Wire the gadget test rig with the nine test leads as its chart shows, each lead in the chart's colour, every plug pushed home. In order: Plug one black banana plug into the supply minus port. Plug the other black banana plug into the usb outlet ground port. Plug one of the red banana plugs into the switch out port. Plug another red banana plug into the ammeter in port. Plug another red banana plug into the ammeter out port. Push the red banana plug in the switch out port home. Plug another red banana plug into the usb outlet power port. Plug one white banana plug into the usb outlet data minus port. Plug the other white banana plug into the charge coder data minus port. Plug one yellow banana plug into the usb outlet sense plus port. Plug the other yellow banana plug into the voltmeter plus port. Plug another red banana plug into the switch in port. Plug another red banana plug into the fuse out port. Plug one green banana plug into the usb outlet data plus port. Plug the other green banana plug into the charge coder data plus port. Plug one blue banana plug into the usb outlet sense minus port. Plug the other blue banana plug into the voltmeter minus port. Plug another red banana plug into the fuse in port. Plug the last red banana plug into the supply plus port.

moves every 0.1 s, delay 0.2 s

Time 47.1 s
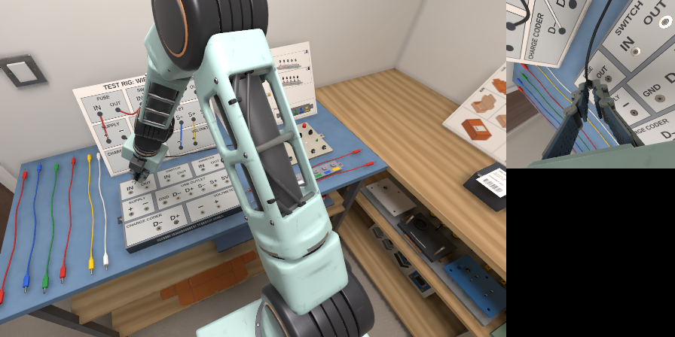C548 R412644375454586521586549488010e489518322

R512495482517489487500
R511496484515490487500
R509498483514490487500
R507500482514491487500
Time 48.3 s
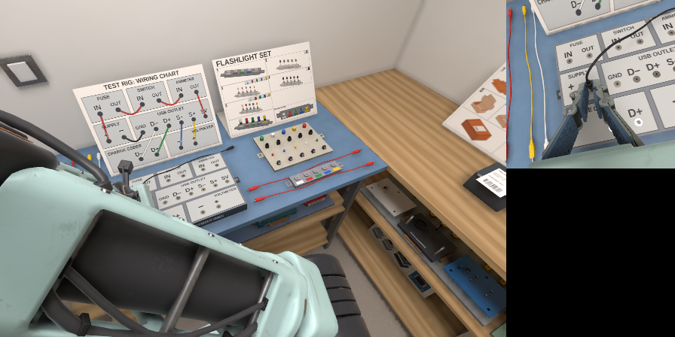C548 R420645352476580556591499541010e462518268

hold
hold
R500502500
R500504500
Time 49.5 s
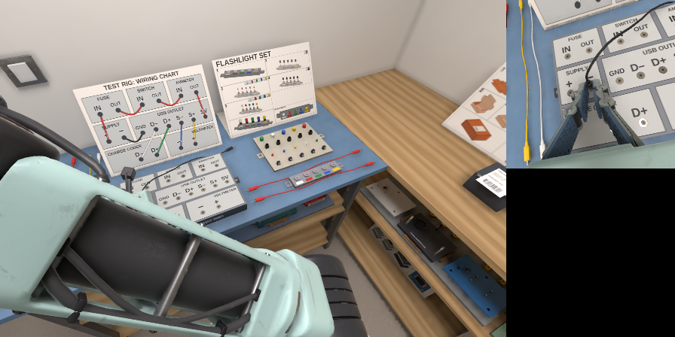C548 R420651352476580555591499541010e459520272

R500511499
hold
hold
R500505498
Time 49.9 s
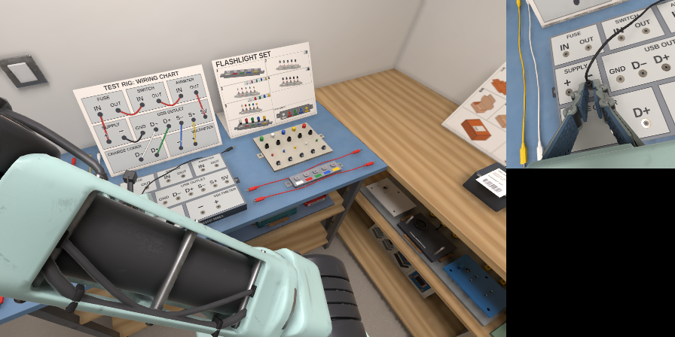C548 R419653352476580556591500541010e457521274

R500502498
R500501498
R500500498499499499510
hold
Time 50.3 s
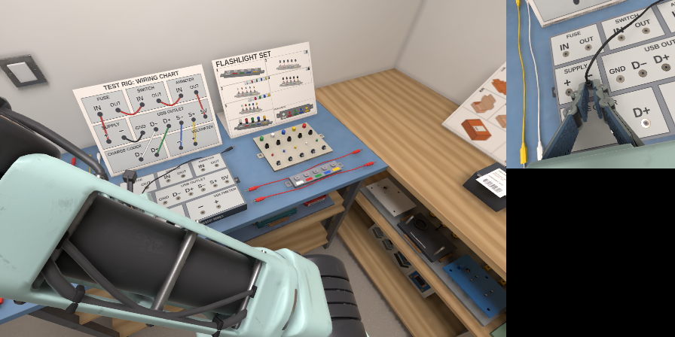C548 R420653352476580555591499541010e458521273

hold
hold
R501499500
R501495499
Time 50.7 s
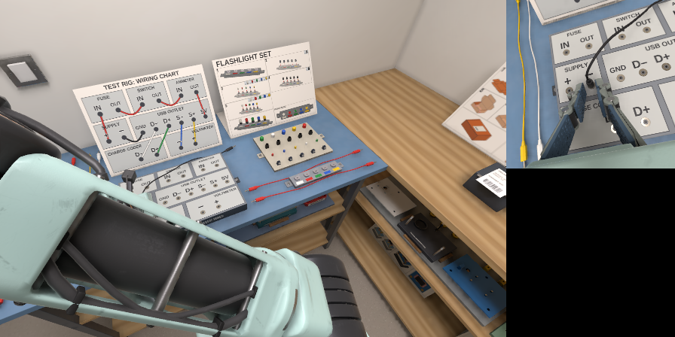C548 R420653351476581554591499541021e458521273

R502489497
R503478494
R503466493
R504457495500500498500
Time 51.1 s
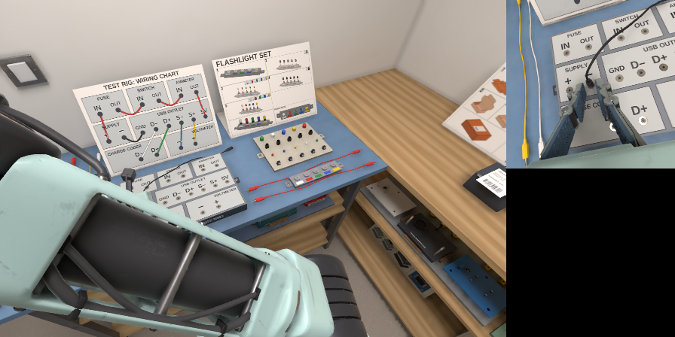C548 R420650351476581554591499541021e460519272

R506456499501498496500
R508465507504493491500
R512478516506488485503
R516494525507483479500
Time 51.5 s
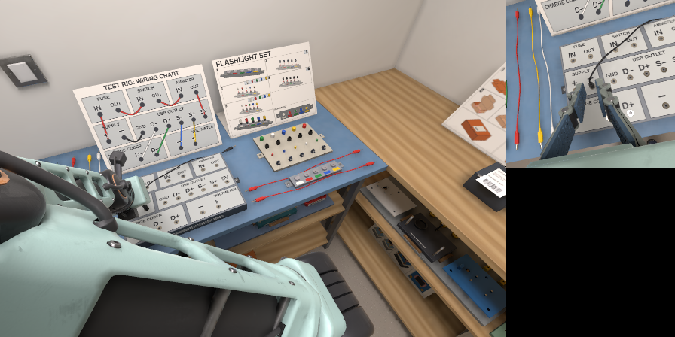C548 R422633348477581554590497543021e470514257

R520507531508480475500
R522513533507478472500
R522514533506477471500
R523514533505477470500
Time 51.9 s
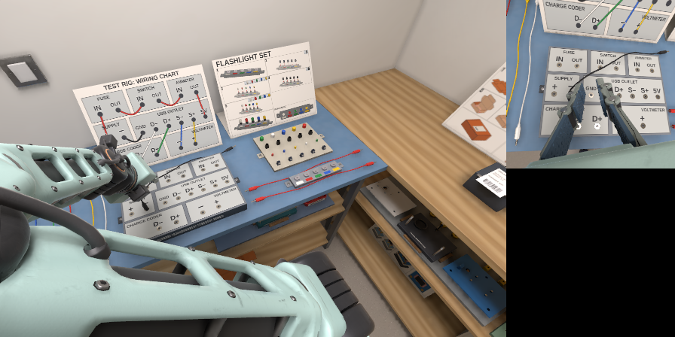C548 R429629358488581557572467562024e466516257

R522514533504477470500
R522514533503477470500
R522513532501478471500
R522513532500479471500
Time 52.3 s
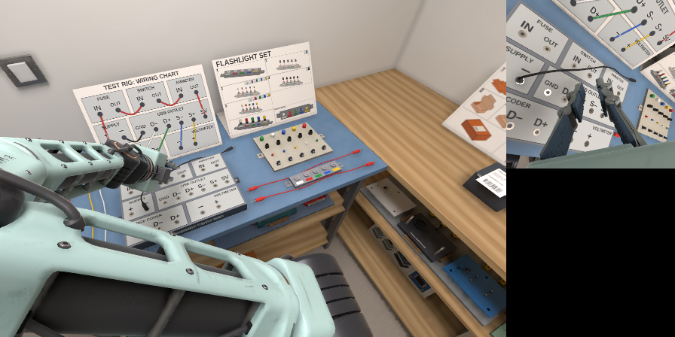C548 R439635373503579562524439576024e456523266

R522514533499479469500
R521514532498479469500
R522514533497479469500
R523514533496480469500
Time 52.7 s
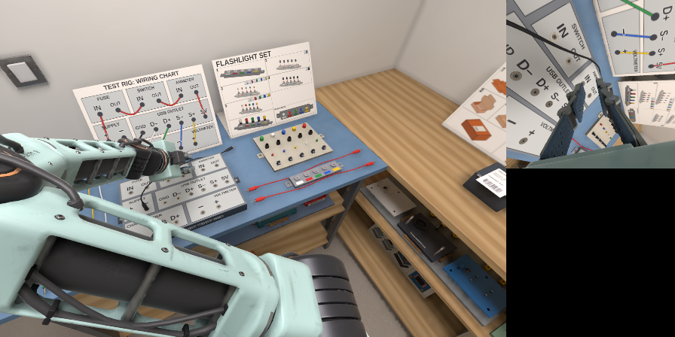C548 R449641388518574565470441575024e448533276

R522513532495481470500
R520512529495483472500
R517511525495486475500
R512508518496490482500
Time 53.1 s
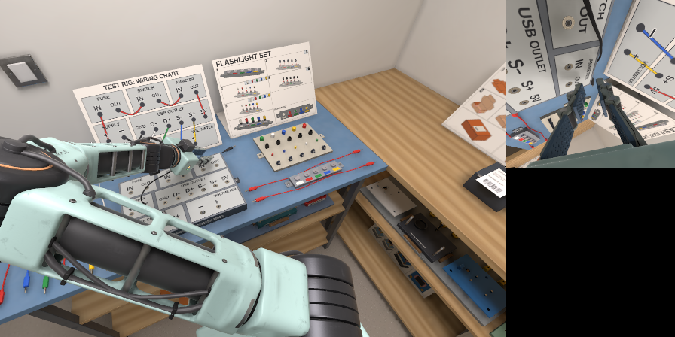C548 R459648402531566568426471561024e442544288

R508504512498494489500
R504501505499497495500
hold
hold
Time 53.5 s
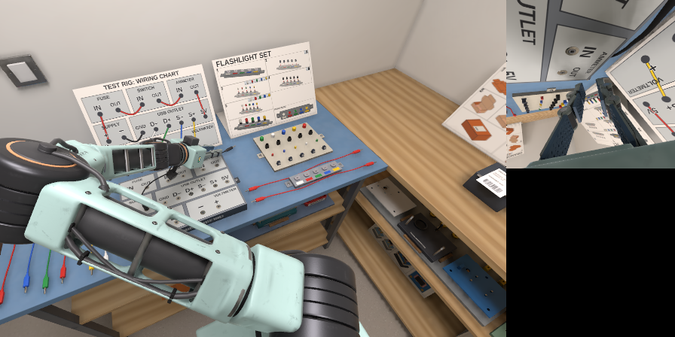C548 R465651411539561570413499549024e439553295

hold
R503503505
R507507512
R512512520
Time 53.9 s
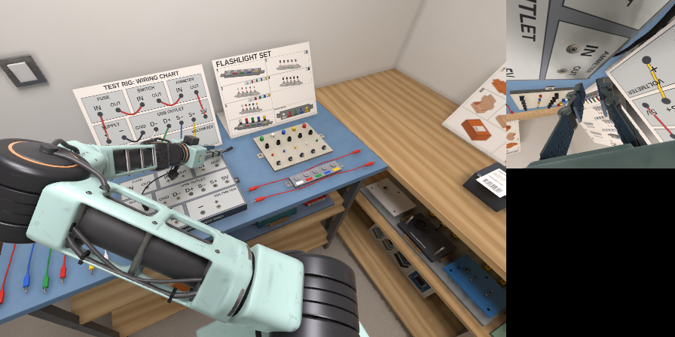C548 R465651412538560570412500548024e439553295

R515516526
R516518526500501500500
R514517522
R508515514
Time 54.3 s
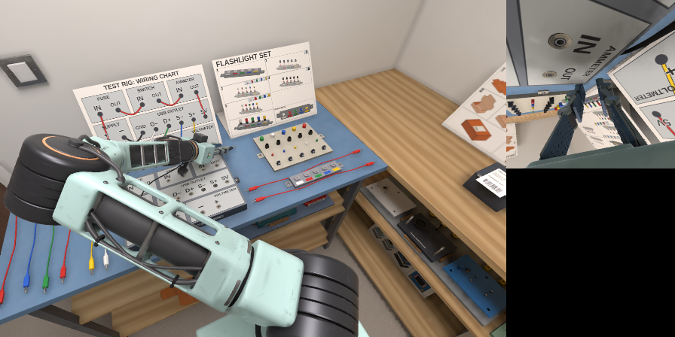C548 R470657421539560569413500549024e440558303

R504512507
R502506503
R501503502
hold
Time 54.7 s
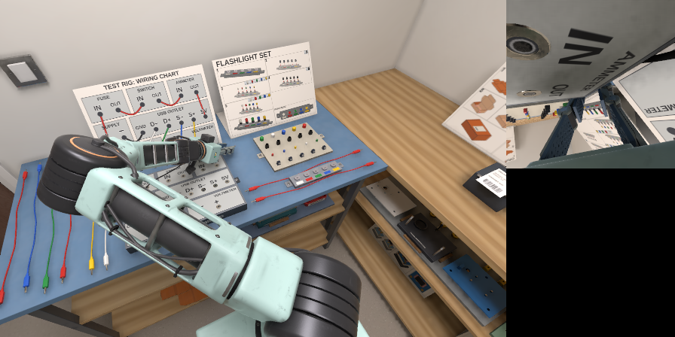C548 R474663427539560569413500549024e441564311

hold
R500503501500500500490
R500503501500500500490
R500503501500500500490
R500503500500500500485
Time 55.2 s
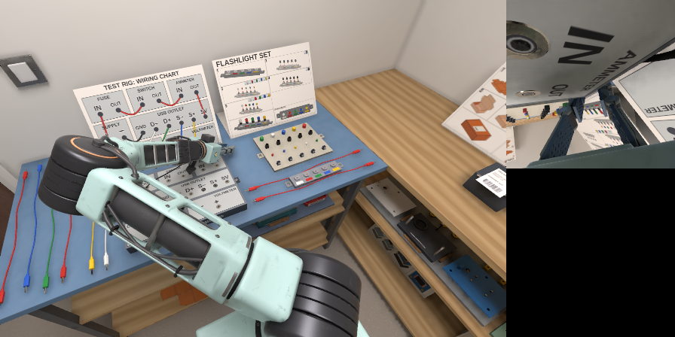C548 R474663427539560570413500549022e441565311

hold
hold
hold
hold
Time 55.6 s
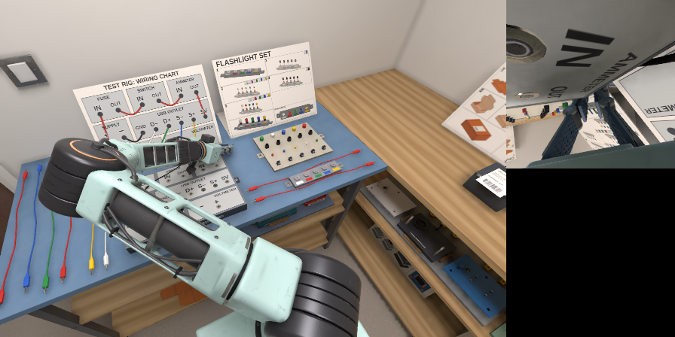C548 R474663427540559570413500549011e440566311

R500498499
R500492498500500501500
R497483494501502505500
R493478488502506511500
R488479480504510518500
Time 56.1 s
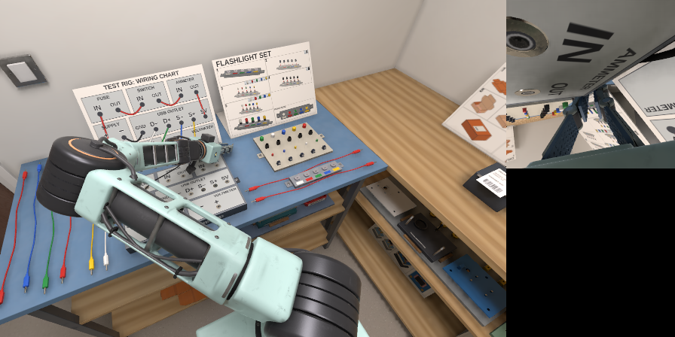C548 R474662427539560570413500549010e441564310

R483482472506514525500
R480484466507517529500
R478486463506520531500
R478487464504521532500
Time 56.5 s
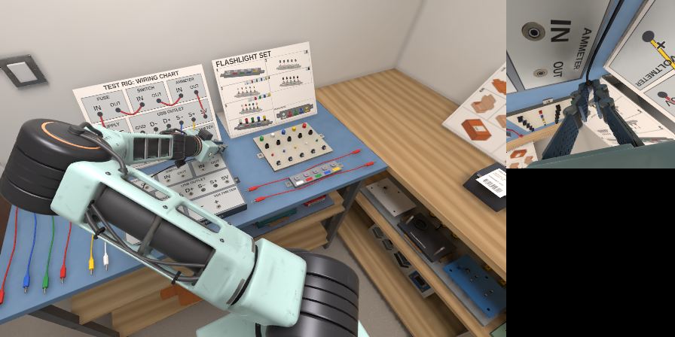C548 R470654420533564569421479558010e442551302

R478488464503521532500
R478488463502521532500
R478487462501522532500
R478487463500522532500
